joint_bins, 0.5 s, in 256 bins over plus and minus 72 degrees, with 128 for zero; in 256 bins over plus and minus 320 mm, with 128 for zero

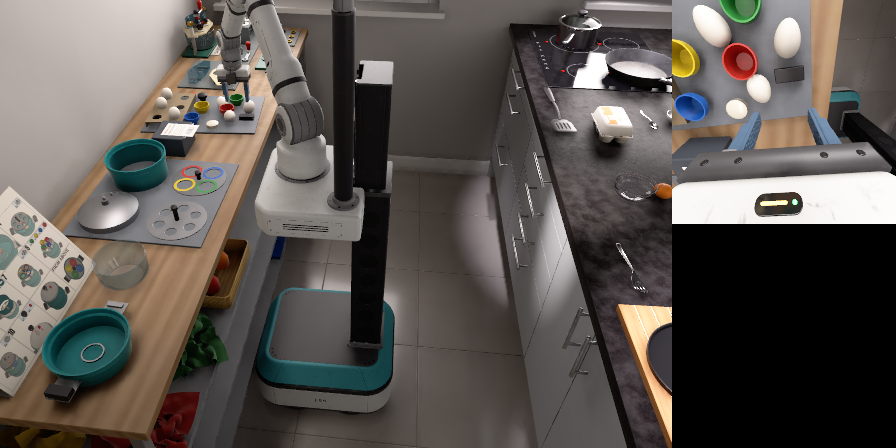R joints 55 38 101 0 41 34, 371 -448 119, -1 1 -100, -100 -3 1, 64. Torso joints 598. Base. Camera -191 1341 1106, 9 -75 -66, -99 -11 -1

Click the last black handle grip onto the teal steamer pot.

134 143 118 128 123 119 148 128 128 128 128
